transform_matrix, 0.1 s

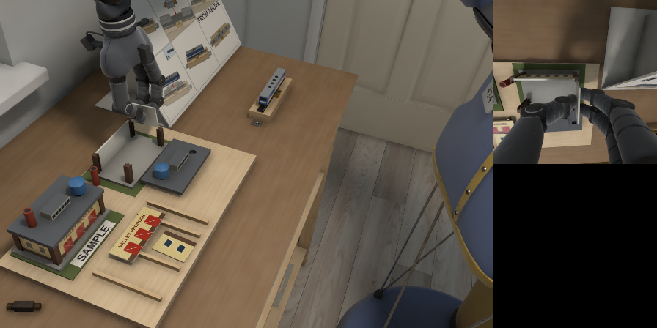R 776 -92 95, -11 -4 -99, -35 -93 8, 0, tips 0 -6 176, 15 13 178, -15 15 178. Camera 562 670 667, 0 -74 -67, -100 -6 6
matrix: 0.930 -0.351 -0.112 0.776 -0.357 -0.933 -0.040 -0.092 -0.091 0.077 -0.993 0.095; gripper: 0.000; thumb: 0.000 -0.006 0.176; index: 0.015 0.013 0.178; middle: -0.015 0.015 0.178

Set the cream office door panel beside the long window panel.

matrix: 0.936 -0.335 -0.112 0.776 -0.341 -0.939 -0.041 -0.092 -0.092 0.077 -0.993 0.094; thumb: 0.000 0.012 0.167; index: 0.015 -0.001 0.172; middle: -0.015 0.002 0.172
